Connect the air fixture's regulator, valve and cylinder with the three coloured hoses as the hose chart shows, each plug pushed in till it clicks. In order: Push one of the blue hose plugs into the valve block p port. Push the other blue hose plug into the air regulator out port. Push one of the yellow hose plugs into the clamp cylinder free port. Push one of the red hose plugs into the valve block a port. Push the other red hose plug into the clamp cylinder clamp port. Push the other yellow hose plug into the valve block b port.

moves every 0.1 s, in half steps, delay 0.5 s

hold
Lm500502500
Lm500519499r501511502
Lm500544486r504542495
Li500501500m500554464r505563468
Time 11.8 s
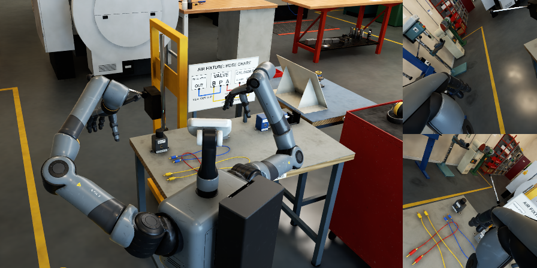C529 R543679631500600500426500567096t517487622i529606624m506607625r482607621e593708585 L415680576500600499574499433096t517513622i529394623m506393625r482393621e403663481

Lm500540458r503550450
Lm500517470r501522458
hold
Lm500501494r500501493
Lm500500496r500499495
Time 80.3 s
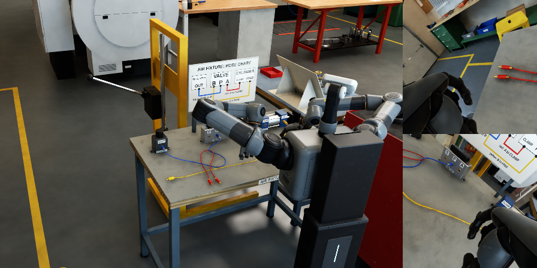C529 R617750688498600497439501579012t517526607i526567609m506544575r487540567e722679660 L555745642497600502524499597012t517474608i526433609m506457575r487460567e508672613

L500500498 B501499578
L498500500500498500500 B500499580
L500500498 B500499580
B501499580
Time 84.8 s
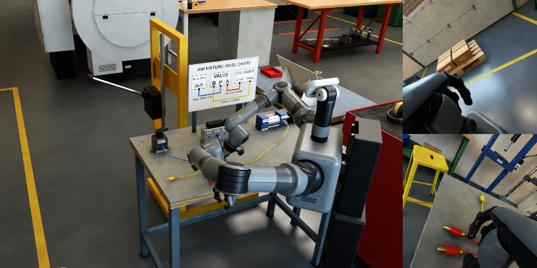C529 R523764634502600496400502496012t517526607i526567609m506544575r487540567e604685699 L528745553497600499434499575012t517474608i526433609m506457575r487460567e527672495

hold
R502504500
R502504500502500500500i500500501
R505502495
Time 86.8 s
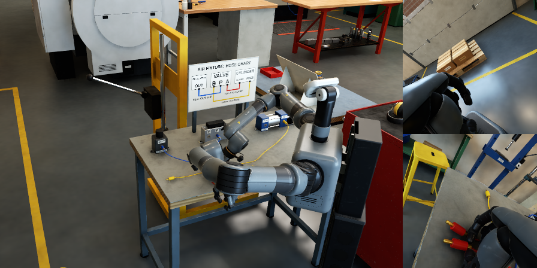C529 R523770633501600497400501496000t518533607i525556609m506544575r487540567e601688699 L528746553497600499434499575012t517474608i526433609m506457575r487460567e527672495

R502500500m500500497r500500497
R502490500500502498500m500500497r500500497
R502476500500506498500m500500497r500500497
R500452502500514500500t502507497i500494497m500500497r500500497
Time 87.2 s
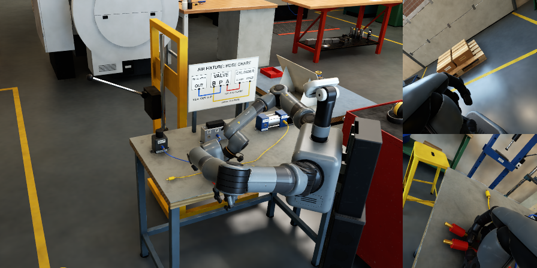C529 R523770633501600497400501496000t517534607i525554608m506544574r487540566e601688699 L528746553497600499434499575012t517474608i526433609m506457575r487460567e527672495

R501434506500524500500
R506438515500538498500m500500497r500501497
R511450526499552496500e500472494
R510466532499558496500m500500497r500501498
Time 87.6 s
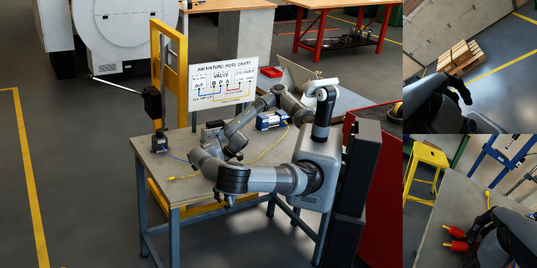C529 R523769633502600496400502497000t517535607i525553608m506544570r487541562e602688699 L528746553497600499434499575012t517474608i526433609m506457575r487460567e527672495

R512478532499558496500
R512486532500558498500
R513490534500558498500m500501499r500501499
R511494534498560499500
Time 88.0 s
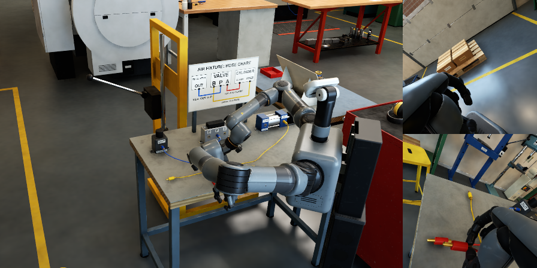C529 R524756636502600495402503521000t517535607i525553608m506544566r487541558e604683699 L528745553497600499434499575012t517474608i526433609m506457575r487460567e527672495

R511494534498560499500
R513496534497558497500
R513496536498558499500
R513496536498560499500
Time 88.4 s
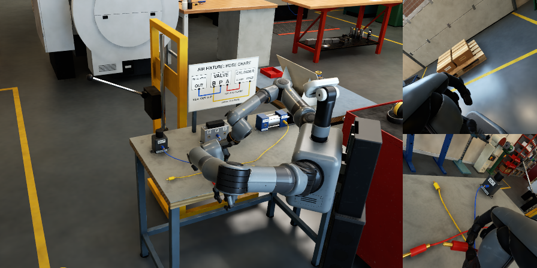C529 R527751643501600493421505561000t517535607i525553608m506544564r487542557e603680698 L528746553497600499434499575012t517474608i526433609m506457575r487460567e527672495

R513496536496558499500e496500499
R516496537496558501500e502498501
R517498541496558501500e504500501
R517500543496558501500
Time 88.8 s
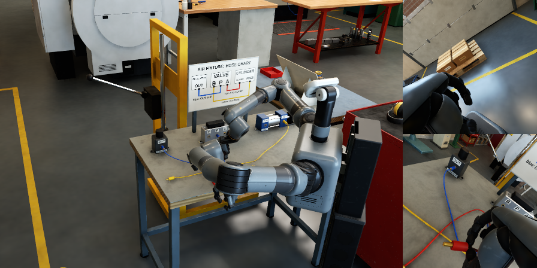C529 R530750650498600490456508589000t517535607i525553608m506545563r486543556e600680697 L528746553497600499434499575012t517474608i526433609m506457575r487460567e527672495

R518500545496558501500
R519502549497558503500
R522504552497558503500
R523506556497558503500
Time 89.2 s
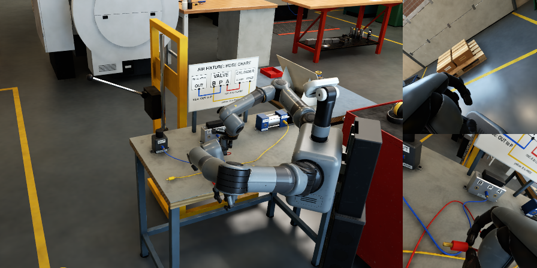C529 R533749658493599489500511599000t517535607i525553608m506545563r486543556e600681697 L528746553497600499434499575012t517474608i526433609m506457575r487460567e527672495

R523508558497556505500
R525512564498558507500
R528514567498558507500
R532518574498558507500
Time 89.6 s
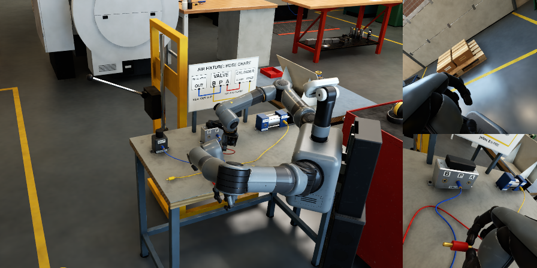C529 R536750669486599491543514589000t517535607i525553608m506545563r486543556e603682698 L528746553497600499434499575012t517474608i526433609m506457575r487460567e527672495

R531520579498556509500
R530522577498550509500
R528520567500540508500
R520516546501528506500
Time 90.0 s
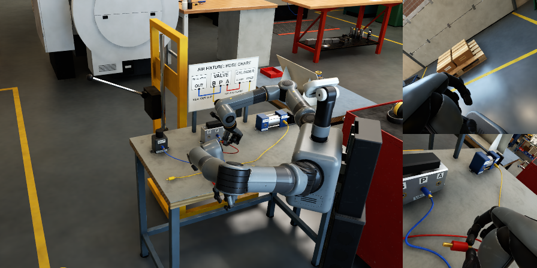C529 R541752683479598496577519561000t517535607i525553608m506545563r486543556e610683700 L528746553497600499434499575012t517474608i526433609m506457575r487460567e527672495

R511508528501518504500
R505504513
hold
hold
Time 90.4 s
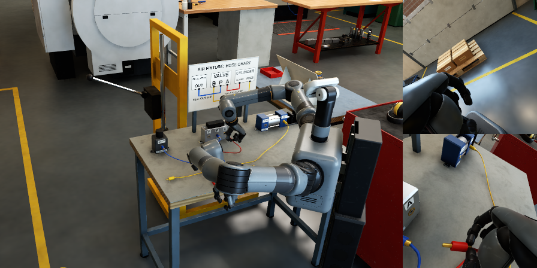C529 R548756700473596505593525526000t517535607i525553608m506545563r486543556e619684702 L528745553497600499434499575012t517474608i526433609m506457575r487460567e527672495

hold
R496502507498506499500
R489508515493512496500
R483518529488518493500
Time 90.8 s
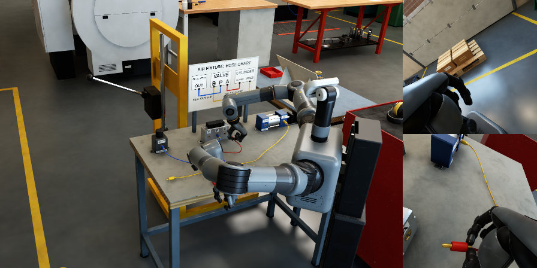C529 R550758706471595508595527515000t517535607i525553608m506545563r486543556e623684702 L528746553497600499434499575012t517474608i526433609m506457575r487460567e527672495

R477522541484524494500
R478516543486518495500
R482506536495510497500
R488500524500504500500
R493498512
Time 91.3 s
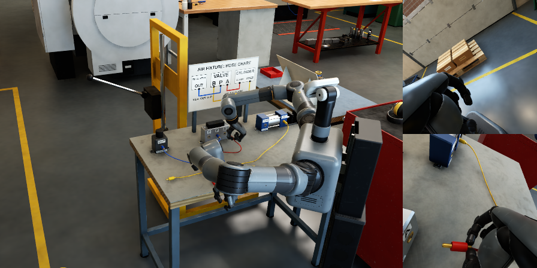C529 R549759708473596507596526510000t517535607i525553608m506545563r486543556e621685702 L528745553497600499434499575012t517474608i526433609m506457575r487460567e527672495

R496500509
R496500509
R496498509
R495498514
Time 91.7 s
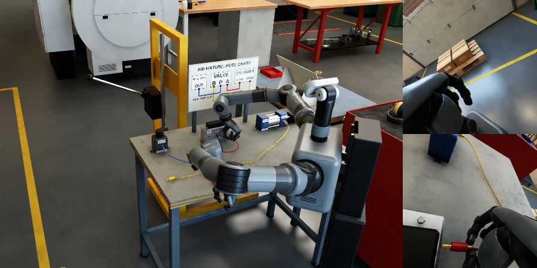C529 R545763716478598502597522495000t517535607i525553608m506545563r486543556e613690702 L528746554497600499434499575012t517474608i526433609m506457575r487460567e527672495

R492500517e493496498
R492502518e491496498
Re496500499
hold
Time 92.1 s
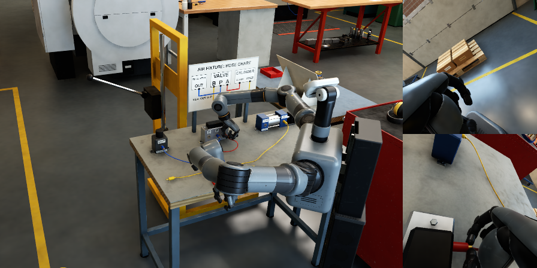C529 R543762718478597502597522495000t516536607i525554609m506545563r486543556e611690702 L528745553497600499434499575012t517474608i526433609m506457575r487460567e527672495

hold
hold
R496504507
R501504498
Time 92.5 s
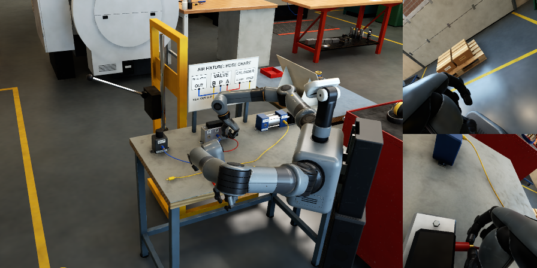C529 R543761719478597502597522495000t515538606i525555609m506545563r486543556e610690701 L528745553497600499434498575012t517474608i526433609m506457575r487460567e527672495

R505504488
R511500477
R513494472
R511492479
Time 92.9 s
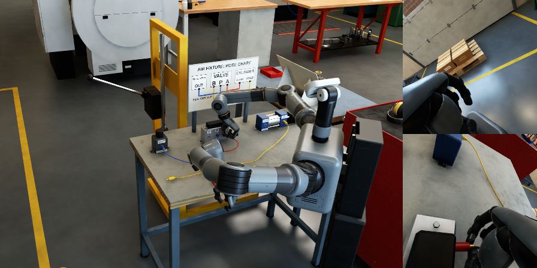C529 R543761719478597502597522495000t515538606i525555609m506545563r486543556e610690701 L528745553497600499434499575012t517474608i526433609m506457575r487460567e527672495

R505496488
hold
hold
hold
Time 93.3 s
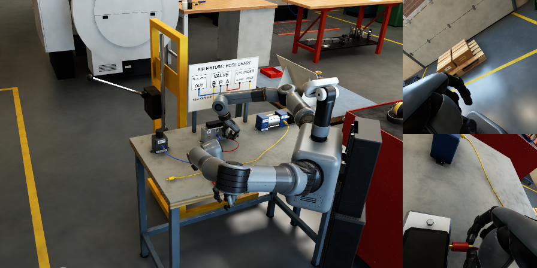C529 R544762717477597502597523495000t516536606i525554609m506545563r486543556e613689702 L528746554497600499434499575012t517474608i526433609m506457575r487460567e527672495

R501500498505500503500
R500502500512502505500
R495504512514504507500
R489504521514502505500
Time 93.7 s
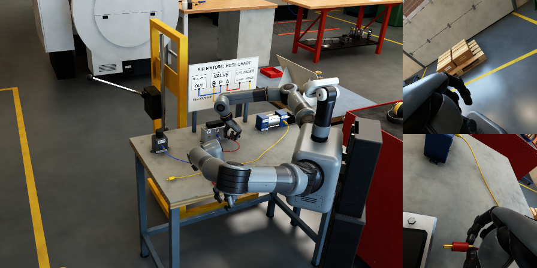C529 R546761714477597502597523495000t516536606i525554609m506545563r486543556e614688702 L528746553497600499434499575012t517474608i526433609m506457575r487460567e527672495

R491502521509502504500
R493500514
R496500509500500500500
R496500509
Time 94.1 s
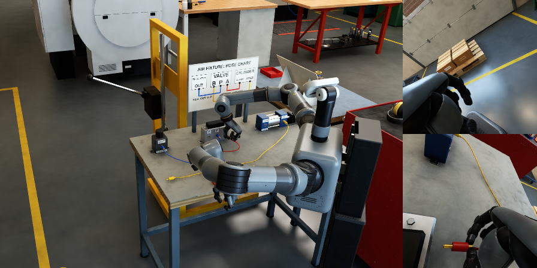C529 R545761714475597507597525495000t516536606i525554609m506545563r486543556e615688702 L528745553497600499434499575012t517474608i526433609m506457575r487460567e527672495

R496498509
R495498512
R495500514
R495500512
